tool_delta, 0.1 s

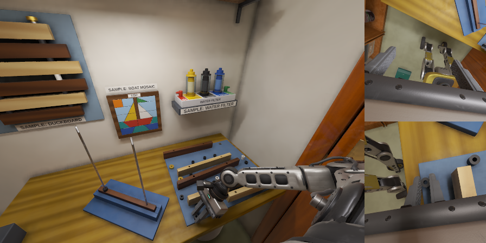R 55 554 252, -56 80 -23, -38 0 93, 17. L -340 134 38, 0 100 0, 85 0 53, 110. Base. Head -32 29. Camera 579, 0 48 88, 100 0 0

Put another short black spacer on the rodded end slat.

R516500478500500500483 B500500500
